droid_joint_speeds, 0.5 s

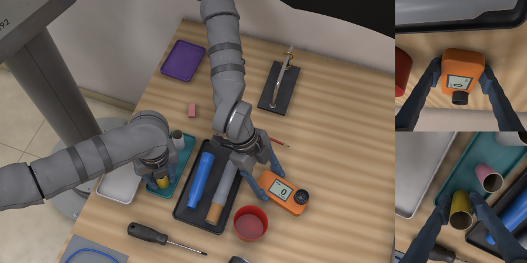R joints 80 21 -98 89 -128 95 -109, 530 -48 33, 0 0 -100, 50 87 0, 28. L joints 78 17 -99 63 76 -66 79, 753 113 24, 50 2 -87, -4 100 0, 61. Camera 864 -263 1014, -31 34 -89, 78 62 -4

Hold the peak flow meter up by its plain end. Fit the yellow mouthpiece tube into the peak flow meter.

[0.27, 0.05, 0.10, 0.14, 0.11, 0.27, 0.25, 0.82, 0.00, 0.00, 0.00, 0.00, 0.00, 0.00, 0.00, 0.59]
